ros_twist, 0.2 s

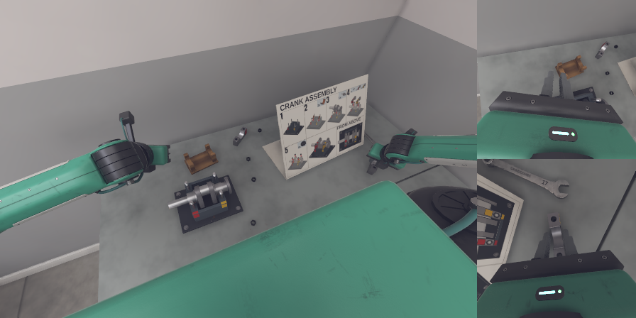R 334 -722 35, 25 -41 -88, -85 -53 0, 27. L 555 52 216, 65 -27 -71, -39 -92 0, 14. Base. Head -22 54. Camera 122 -30 684, 54 -22 -81, -37 -93 0

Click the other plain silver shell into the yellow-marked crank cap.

right_twist: {linear: {x: -0.002, y: -0.001, z: -0.001}, angular: {x: 0.00, y: 0.00, z: 0.00}}
right_gripper: {position: 0.014}
left_twist: {linear: {x: 0.000, y: 0.000, z: 0.000}, angular: {x: 0.00, y: 0.00, z: 0.00}}
left_gripper: {position: 0.014}
cmd_vel: {linear: {x: 0.000, y: 0.000}, angular: {z: 0.00}}
head: {pan: 0.00, tilt: 0.00}
